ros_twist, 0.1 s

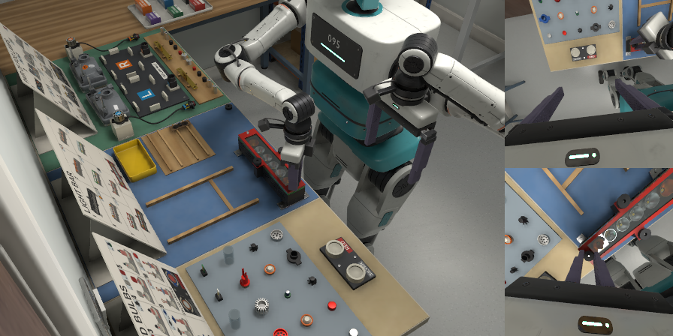R 328 112 904, 0 0 -100, -76 -65 0, 23. L 241 339 1142, 0 0 -100, 0 -100 0, 128. Base. Camera 876 857 1908, -34 -61 -72, -86 51 -2

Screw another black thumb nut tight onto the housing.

right_twist: {linear: {x: 0.000, y: 0.000, z: 0.000}, angular: {x: 0.00, y: 0.00, z: 0.00}}
right_gripper: {position: 0.033}
left_twist: {linear: {x: 0.000, y: 0.000, z: 0.000}, angular: {x: 0.00, y: 0.00, z: 0.00}}
left_gripper: {position: 0.128}
cmd_vel: {linear: {x: 0.000, y: 0.000}, angular: {z: 0.00}}
